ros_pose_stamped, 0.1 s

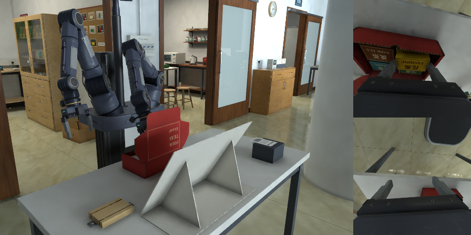R 237 -411 152, 25 5 -97, -18 98 0, 108. L 455 -158 85, 41 4 -91, -10 99 0, 83. Base. Camera 1352 -969 538, -66 71 -26, 73 68 1
right_pose: {position: {x: 0.2367, y: -0.4105, z: 0.1516}, orientation: {x: -0.088, y: 0.988, z: 0.012, w: 0.129}}
right_gripper: {position: 0.1082}
left_pose: {position: {x: 0.4554, y: -0.1579, z: 0.0845}, orientation: {x: -0.049, y: 0.977, z: 0.012, w: 0.209}}
left_gripper: {position: 0.0830}
base: {forward: 0.0000, left: 0.0000, turn_left: 0.000}

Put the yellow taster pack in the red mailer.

right_pose: {position: {x: 0.2367, y: -0.4104, z: 0.1516}, orientation: {x: -0.088, y: 0.988, z: 0.012, w: 0.129}}
left_pose: {position: {x: 0.4549, y: -0.1606, z: 0.0829}, orientation: {x: -0.049, y: 0.977, z: 0.012, w: 0.209}}
left_gripper: {position: 0.0772}
base: {forward: -0.0001, left: 0.0001, turn_left: 0.000}
